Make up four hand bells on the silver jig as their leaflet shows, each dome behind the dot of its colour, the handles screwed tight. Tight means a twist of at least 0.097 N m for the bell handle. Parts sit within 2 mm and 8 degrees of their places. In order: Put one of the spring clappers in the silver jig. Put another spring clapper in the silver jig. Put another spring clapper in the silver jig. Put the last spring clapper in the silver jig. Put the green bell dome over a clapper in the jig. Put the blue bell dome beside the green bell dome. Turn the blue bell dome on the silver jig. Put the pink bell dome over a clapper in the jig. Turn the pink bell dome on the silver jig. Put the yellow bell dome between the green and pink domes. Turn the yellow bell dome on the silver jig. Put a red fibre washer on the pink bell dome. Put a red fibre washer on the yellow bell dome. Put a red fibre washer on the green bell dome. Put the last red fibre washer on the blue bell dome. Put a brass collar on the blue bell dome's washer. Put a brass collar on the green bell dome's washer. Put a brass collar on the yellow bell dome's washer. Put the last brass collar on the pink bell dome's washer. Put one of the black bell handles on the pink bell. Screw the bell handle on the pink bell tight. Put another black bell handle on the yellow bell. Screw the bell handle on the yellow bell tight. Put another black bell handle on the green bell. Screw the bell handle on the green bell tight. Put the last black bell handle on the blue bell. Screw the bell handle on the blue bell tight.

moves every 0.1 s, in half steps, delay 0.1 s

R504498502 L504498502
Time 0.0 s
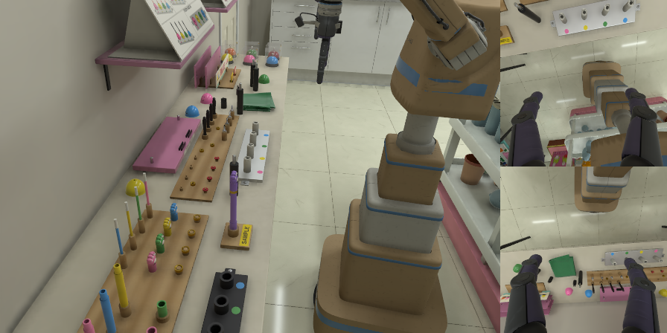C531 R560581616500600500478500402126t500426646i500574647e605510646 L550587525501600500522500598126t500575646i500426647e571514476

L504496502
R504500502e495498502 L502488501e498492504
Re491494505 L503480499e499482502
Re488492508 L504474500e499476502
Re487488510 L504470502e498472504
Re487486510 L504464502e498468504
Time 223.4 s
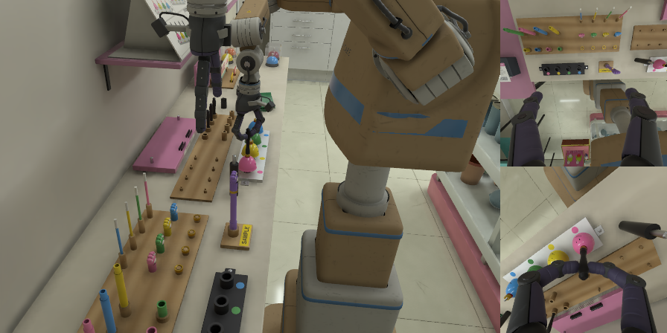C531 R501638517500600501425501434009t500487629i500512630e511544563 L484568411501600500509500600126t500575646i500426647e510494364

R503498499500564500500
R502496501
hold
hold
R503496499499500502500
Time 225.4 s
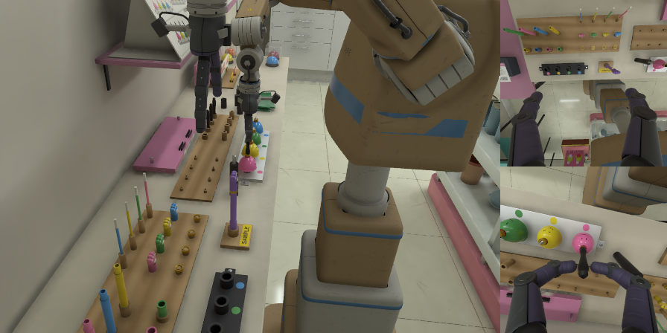C531 R501638517500600499516499401019t500482630i500517630e510540562 L483568411501600500509500600126t500575646i500426647e511495364

R503496499500392500500
R503498499500392500500
R502498501499392502500e497486492
R502498501499390502500
R502496501502390501500
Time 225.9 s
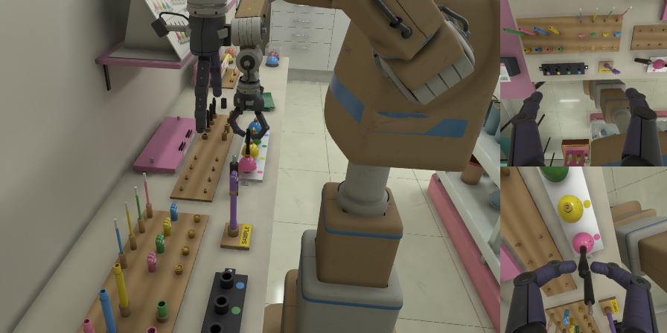C531 R501638517501600499593499463019t500482630i500517630e509536560 L483568411501600500509500600126t500575646i500426647e511495364

R504498500500392500500
R504498500500388500500e499502497
R503496499500390500500
R502498501500392500500
R502498501500390500500e500504504
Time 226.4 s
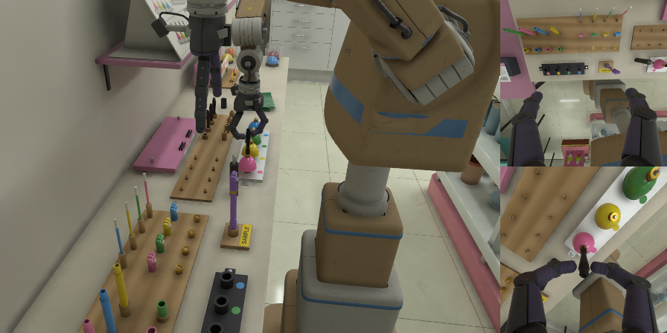C531 R501638517501600500578499562019t500482630i500517630e509534558 L483568411501600500509500600126t500575646i500426647e511495364

R503498499500392500500
R502498501499390502500
R502496501499392502500e502502505
R503496499500390500500
R503498499500392500500
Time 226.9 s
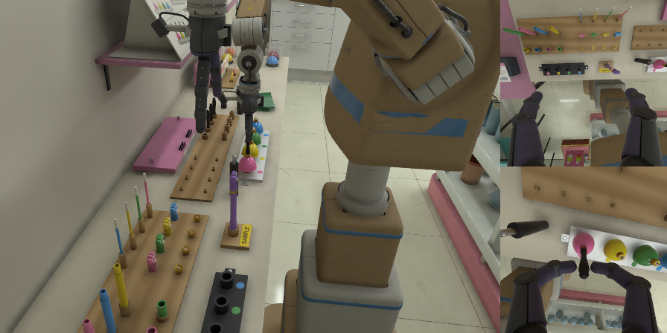C531 R501638517500600501495499600019t500482630i500517630e509534558 L483568411501600500509500600126t500575646i500426647e510495364

R502498501500390500500
R502498501500414500500t500506500i500495500
R502498501500458500500
R502498501
R502500501t500499500i500499500
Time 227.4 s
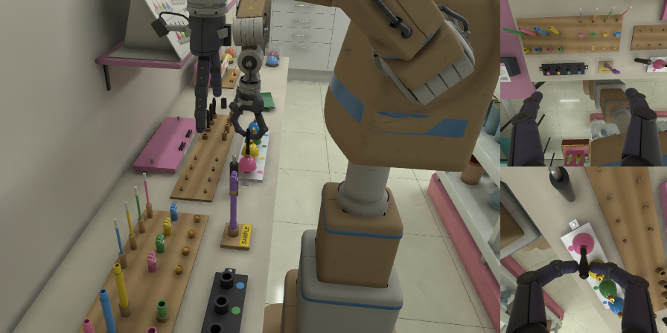C531 R501638517500600500418499558012t500486630i500514630e509532557 L483568411501600500509500600126t500575646i500426647e511495364

R502500501500526500500t500501498i500494497
R502500501500570500500t500505496i500489494
R502498501500600500500t500508495i500487492
R504498502500608500500i500489494e501510503
R503496499500608500500t500509496i500488494
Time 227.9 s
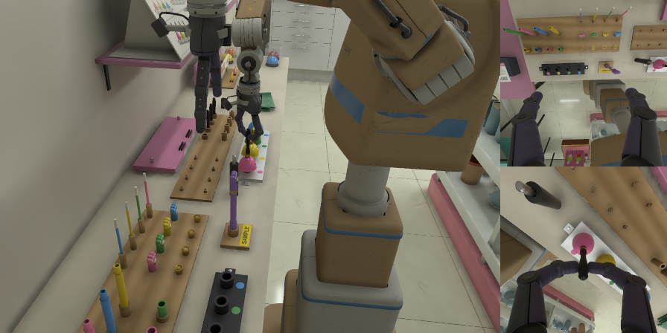C531 R501639518500600500452500588009t500487629i500512629e509535559 L483568411501600500509500600126t500575646i500426647e511495364

R503496499500608500500
R503498499500608500500t500508496
R504498500502612501500i500487493
R504498500502610501500
R503498499500612500500
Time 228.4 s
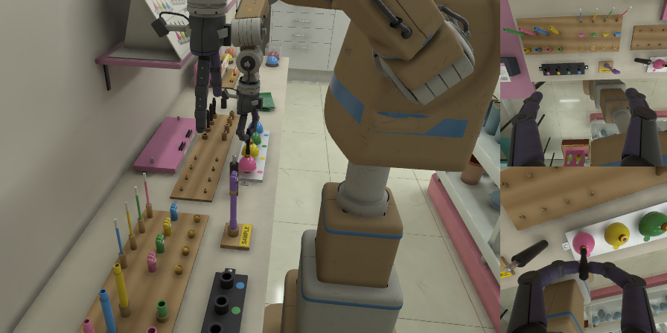C531 R501638518501600500542500591008t500487629i500512630e510538560 L484568411501600500509500600126t500575646i500426647e511495364

R503498499500608500500e501510503
R502498501500608500500
R503498499500610500500
R503496499500612500500
R503496499500610500500
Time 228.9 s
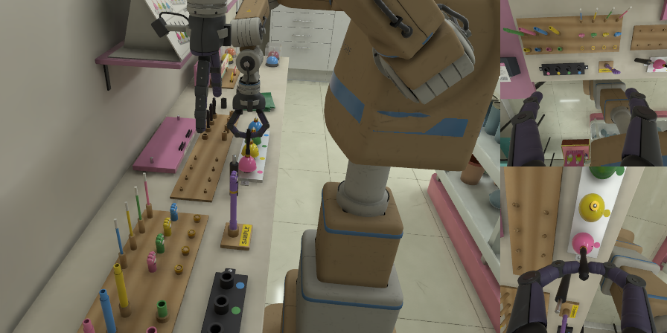C531 R501639517501600500600499498008t500487629i500512630e511542563 L483568411501600500509500600126t500575646i500426647e510495364

R503498499500610500500e500506500
R502498501502610501500
R503496499500610500500
R501496498500608500500e500498500
R502498501500610500500
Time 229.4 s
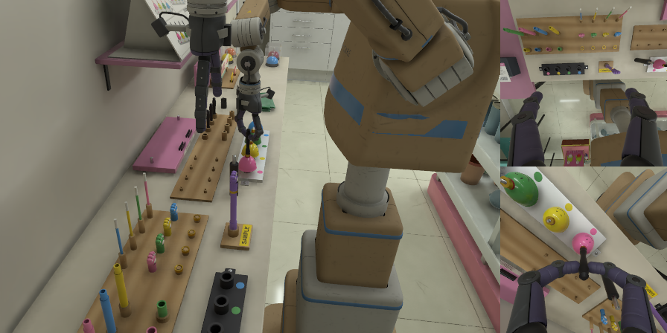C531 R501639517500600500557500418008t500487629i500512630e511545564 L484568411501600500509500600126t500575646i500426647e511495364

R502498501500610500500e500502500
R503498499500612500500e500502500
R503496499500610500500e497490497
R502498501500608500500
R502498501500610500500
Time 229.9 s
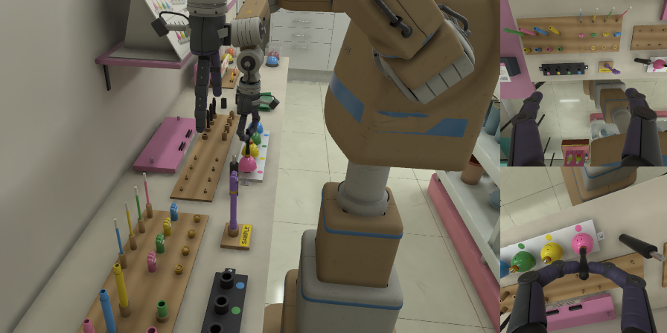C531 R501639517500600500449500414008t500487629i500512630e511544563 L483568411501600500509500600126t500575646i500426647e511495364

R502496501500610500500
R502496501500584500500
R502498501499540502500
R503498499
R503496499500500500500
